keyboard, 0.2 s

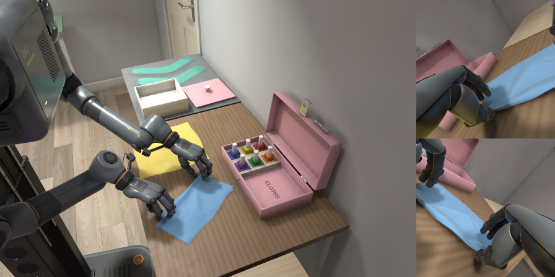R -173 760 595, 31 94 -14, 85 -34 -40, 34, tips 16 21 124, 26 73 127, 6 70 126, -13 41 63. L -69 762 743, 30 94 -16, -86 34 39, 25, tips 16 -28 124, 25 -68 125, 6 -71 125, -13 -41 65. Base. Camera 793, -3 63 78, 100 5 0

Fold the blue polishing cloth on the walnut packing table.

R> a4 r8 w3 i1 j1 z11 index 0 1 -1 middle 0 2 -1 ring 0 0 1 L> a4 r8 w3 i1 j1 z19 thumb 0 -1 0 index 0 -1 0 middle 0 -1 0
